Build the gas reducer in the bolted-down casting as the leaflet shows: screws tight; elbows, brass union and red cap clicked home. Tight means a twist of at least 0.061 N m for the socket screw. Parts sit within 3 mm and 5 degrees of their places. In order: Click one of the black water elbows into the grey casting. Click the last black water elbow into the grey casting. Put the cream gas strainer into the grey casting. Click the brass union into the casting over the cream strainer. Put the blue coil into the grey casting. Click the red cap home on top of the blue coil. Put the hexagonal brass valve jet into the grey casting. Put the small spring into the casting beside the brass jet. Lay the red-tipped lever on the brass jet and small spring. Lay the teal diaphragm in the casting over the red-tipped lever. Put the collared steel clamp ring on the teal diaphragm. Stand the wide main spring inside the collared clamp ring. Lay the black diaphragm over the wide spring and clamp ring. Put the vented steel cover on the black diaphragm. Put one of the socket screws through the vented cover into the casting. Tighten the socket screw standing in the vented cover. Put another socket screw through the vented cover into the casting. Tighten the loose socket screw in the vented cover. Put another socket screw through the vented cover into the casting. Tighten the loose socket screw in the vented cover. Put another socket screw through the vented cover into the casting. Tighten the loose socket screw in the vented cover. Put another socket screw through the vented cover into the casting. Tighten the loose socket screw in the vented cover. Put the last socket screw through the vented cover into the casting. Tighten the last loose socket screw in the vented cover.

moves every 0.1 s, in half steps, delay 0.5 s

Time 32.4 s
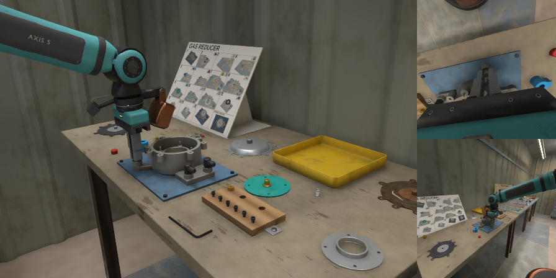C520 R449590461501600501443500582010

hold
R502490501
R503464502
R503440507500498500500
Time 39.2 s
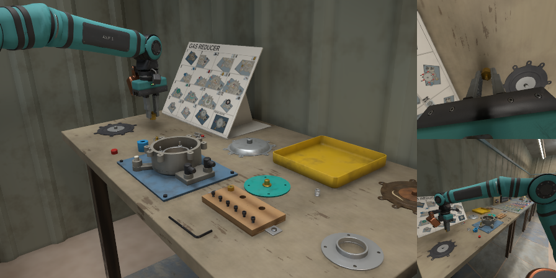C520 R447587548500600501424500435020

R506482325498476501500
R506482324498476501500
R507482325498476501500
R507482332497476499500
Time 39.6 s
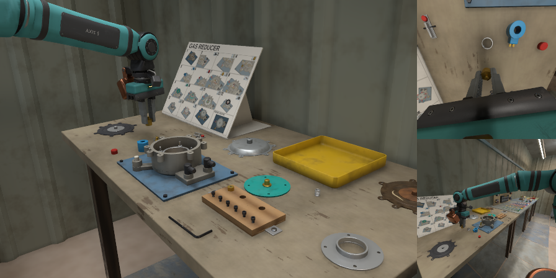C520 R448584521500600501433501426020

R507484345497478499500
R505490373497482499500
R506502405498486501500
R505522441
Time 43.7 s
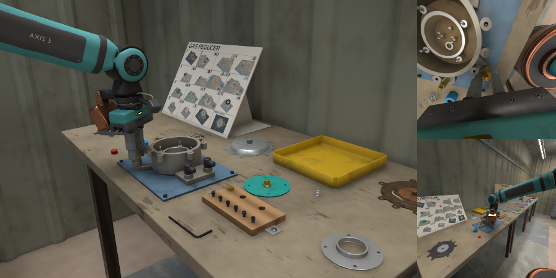C520 R449588461500600500457500410020

R502502499
R502494499
R502474499
R503460510500506500500
R501460526500516500500
R499476554500532500500
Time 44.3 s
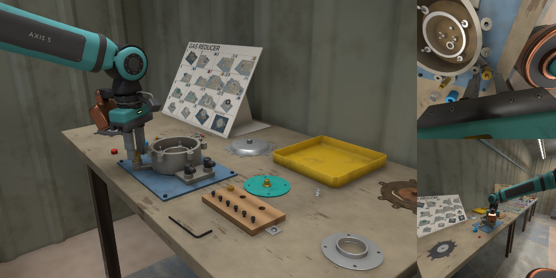C520 R449588461500600500457500410029

R497498582500548500500
R495514609501564502517
R492526630501576502500
R491530634501578502500
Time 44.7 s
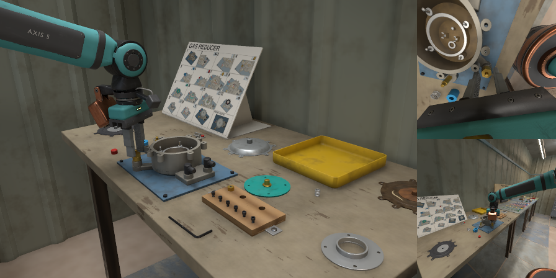C520 R449584461500600500456500410029

R493528627500574500500
R494524604500562500500
R495518579502548501500
R498516554502532501500
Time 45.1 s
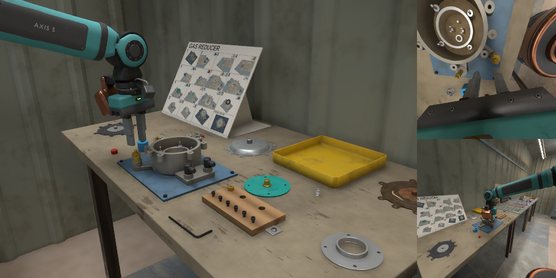C520 R448582472501600500438500421037

R501514531502518501500
R502512516
R502508507
R501506503500502500500
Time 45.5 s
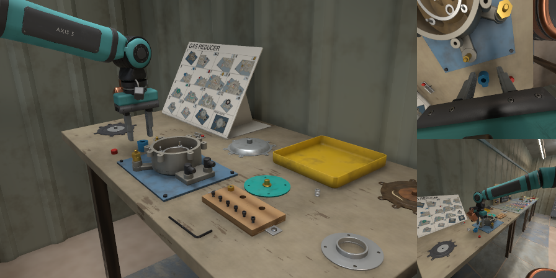C520 R447586491500600499412500452046

hold
hold
hold
hold
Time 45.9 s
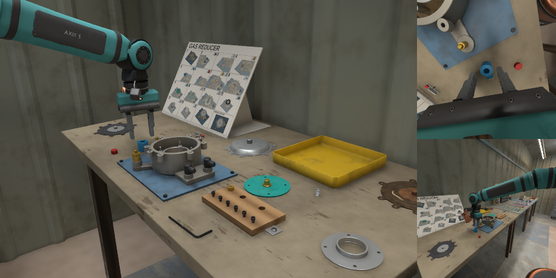C520 R446587498500600500406500465046

hold
R503516499
R503528499
R503536499
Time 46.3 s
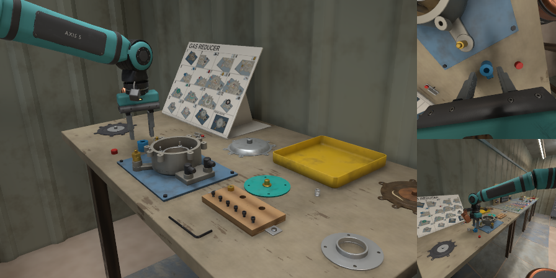C520 R446588498500600500406500466046

R504536501
R502528501
R502522501
hold
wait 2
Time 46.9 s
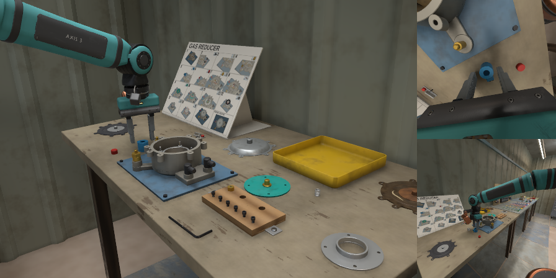C520 R446591498500600500406500466046

R502504501500500500495
hold
R502504501500500500495
hold
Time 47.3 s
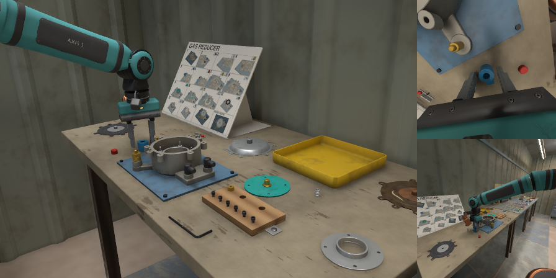C520 R446594498500600500406500466046

R504502499500500500495
hold
R504502499502500501495
hold
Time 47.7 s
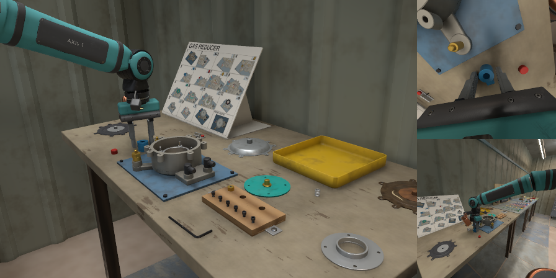C520 R446594498500600500406500466036

hold
R502504501500500500500
R505490498
R509466493
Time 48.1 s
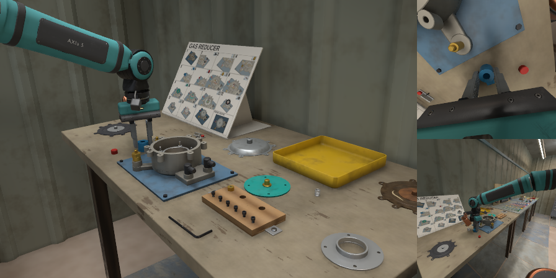C520 R446594498500600500406500466031

R520436482500498500500
R531410469500494500500
R545408453500492500505
R559422441500490500500
R560452440500490500500
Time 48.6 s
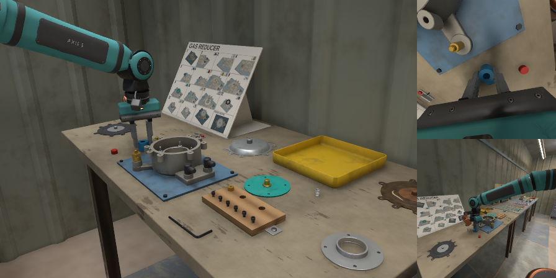C520 R446594498500600500406500465031

R553484448
R537504464498494499500
R522516479
R512516492
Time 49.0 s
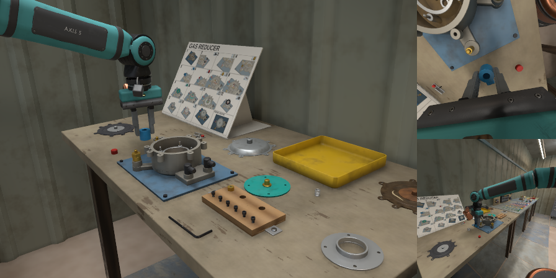C520 R450582495500600500407500463030

R506512496
hold
hold
hold
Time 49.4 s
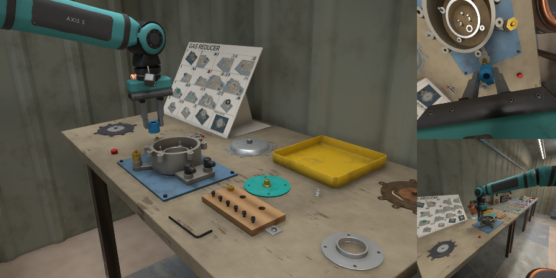C520 R458577486500600501409500459030

hold
hold
hold
R502508501
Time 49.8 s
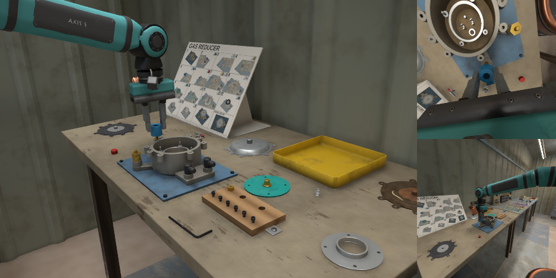C520 R459578485501600500409501458030

R502512501501500503500
R502516501
R504518502
R504526500
R503536499
R503544499
R502546501
R502540501
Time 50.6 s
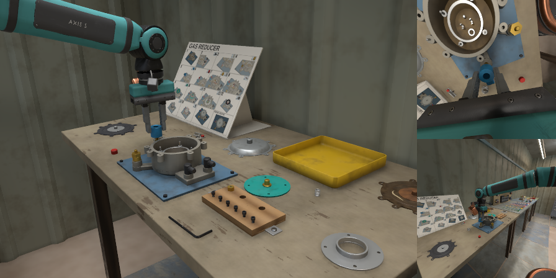C520 R459579485500600500409500459030

R502530501
R503518499
R503510499
hold
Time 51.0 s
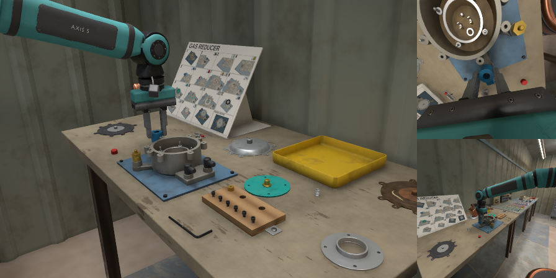C520 R459584485500600500409500459030

hold
R502506501500500500510
hold
hold
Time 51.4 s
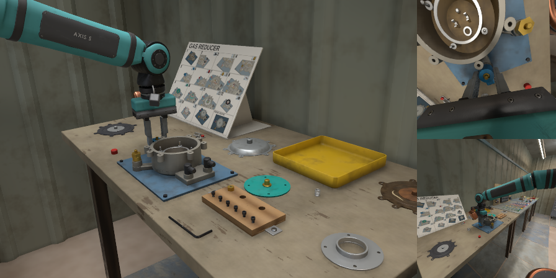C520 R459589485500600500409500459030

hold
R502490501
R500468500500502500500
R485456504500508500500
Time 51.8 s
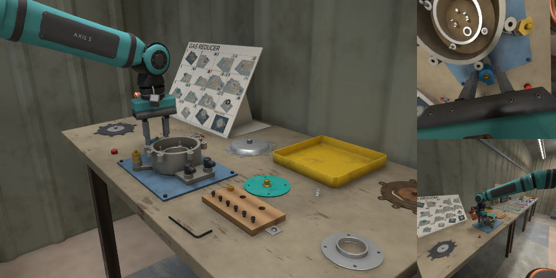C520 R459589485500600500409500459040

R462458511500520500500
R427480522499534502500
R394510532499548502500
R374532538500556500495
R368546539500560500500
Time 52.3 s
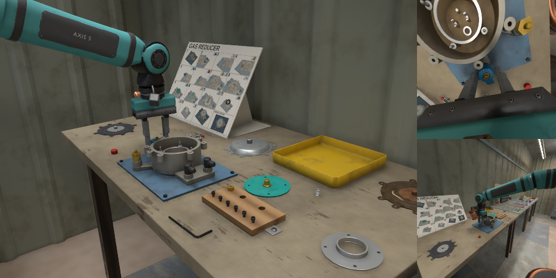C520 R459588485500600500409500459040

R383546535500554500500
R406540527500542500497
R435530517500530502500
R462524511500518502500
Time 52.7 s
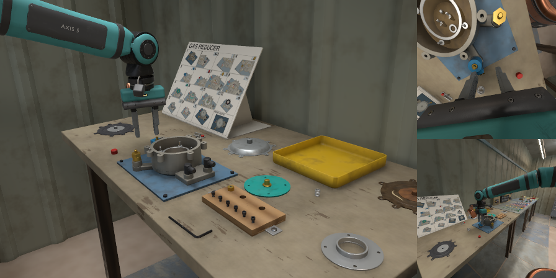C520 R450583488500600500404500472040

R480516505
hold
hold
hold
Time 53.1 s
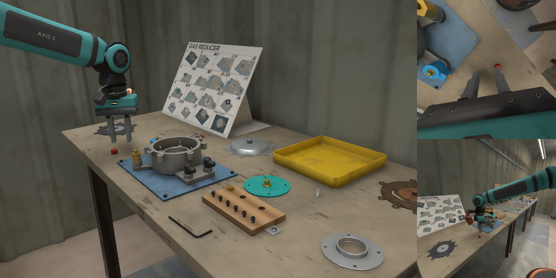C520 R431589493501600500400501501032

hold
hold
hold
hold
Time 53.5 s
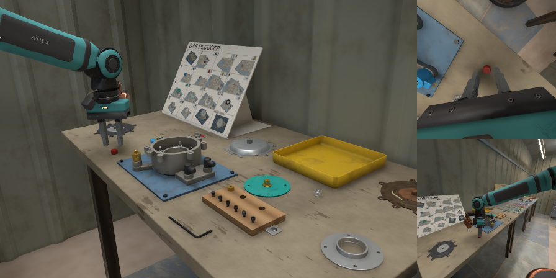C520 R426592495500600500400500509032

R504518502
R504534502
R504540502
R502534500
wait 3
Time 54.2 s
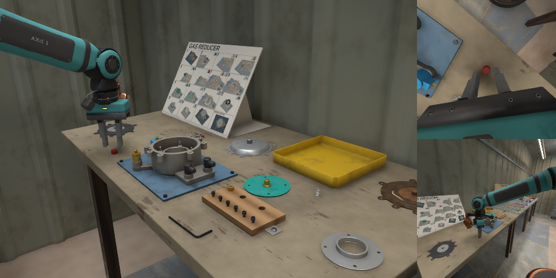C520 R426593495500600500400500509032

R502504502500500500467
hold
hold
hold
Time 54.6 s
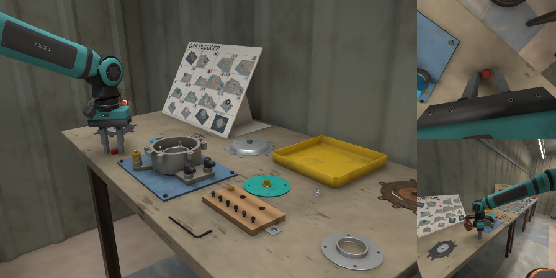C520 R426597495500600500400500509032

R504500500
R512486497
R525470492
R555456485
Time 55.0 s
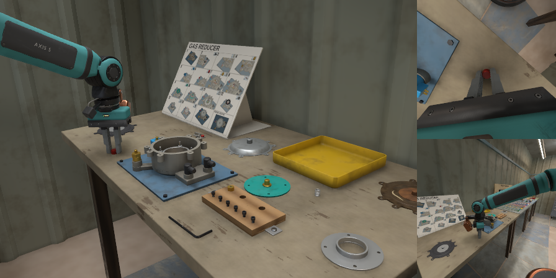C520 R426597495500600500400500509017

R586448476
R613446467
R627444464
R625448464
R615454467
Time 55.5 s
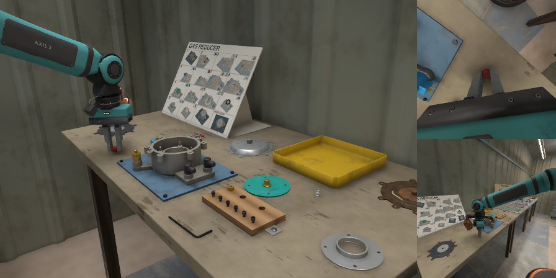C520 R427594494500600500400500509017

R594470473
R570486479
R543500488
R522508494
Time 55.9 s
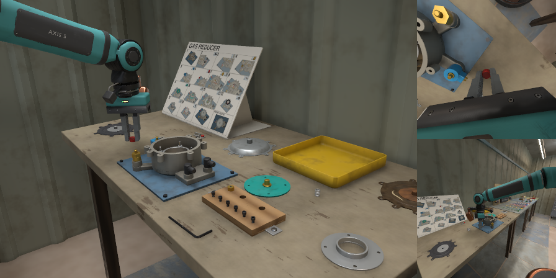C520 R444586490499600500400499509017

R510510497
hold
R504506500
hold
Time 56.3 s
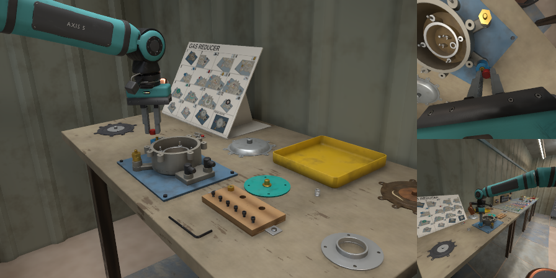C520 R458580486500600500400500509017

hold
hold
hold
R502508502504500500500
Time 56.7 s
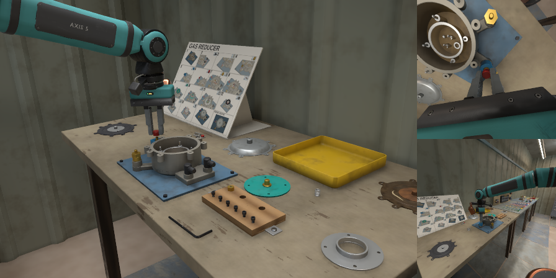C520 R459581485500600500400500509017

R504512502
R504518502506500497500
R504522500
R502528500
R502534500500500500500
R502538500
R502534500
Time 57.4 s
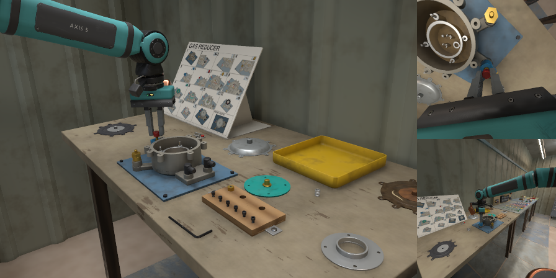C520 R459582485500600501400500509017

R504536502
hold
hold
hold
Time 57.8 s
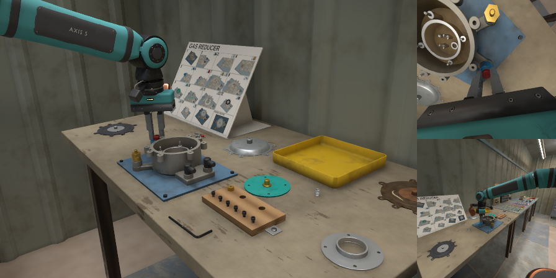C520 R459585485501600502400501509017

hold
hold
R502522500
R502512500
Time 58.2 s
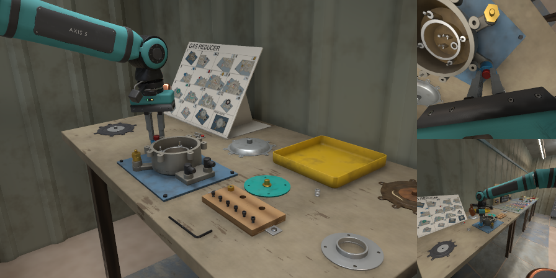C520 R459585485501600503400501510017

R502504500
R502500500
R502498500
hold
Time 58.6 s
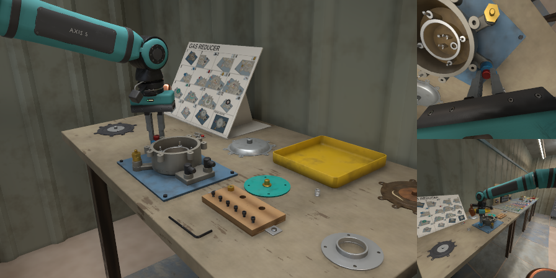C520 R459585485501600503400501510017

hold
hold
R504498500500500500510
R504498500500500500508
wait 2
R504494500500502500500
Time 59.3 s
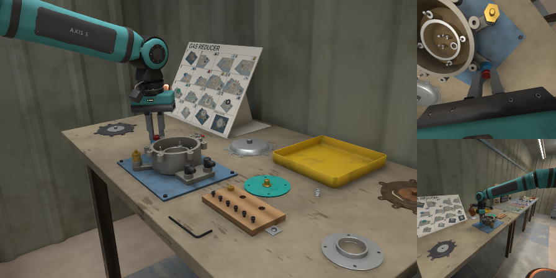C520 R459585485501600502400501509017

R506472495500504500500
R518456480500514496500
R537454454501530490500
R564466424504550483500
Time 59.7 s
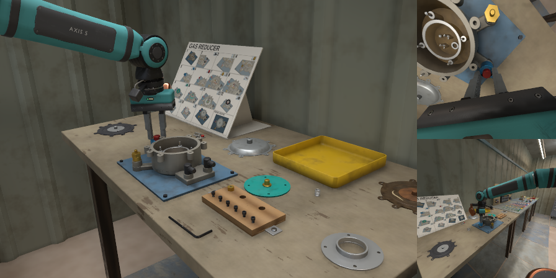C520 R459584485501600502400501509025

R587480395506568477500
R603492376510580473500
R612500366513588470500
R615504362519590469500
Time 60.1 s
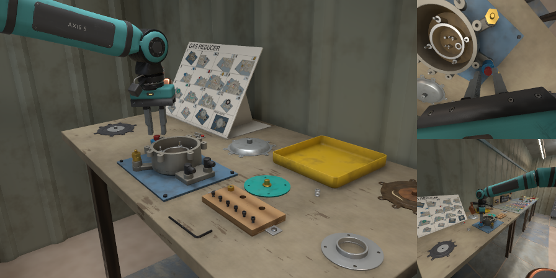C520 R461580484502600502401502513025

R614506361523590469500
R613514363526588469500
R611526363529586470500
R605542371530580470500
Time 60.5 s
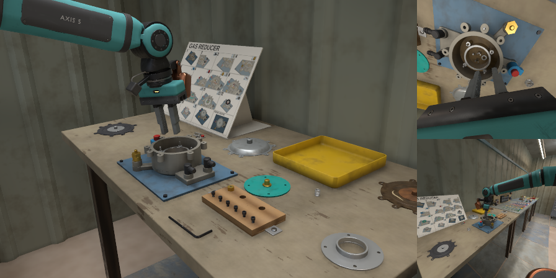C520 R473576468514599503412511547025

R596554382529572473500
R580556401527558477500
R563550425522544484500
R544540450515530489500
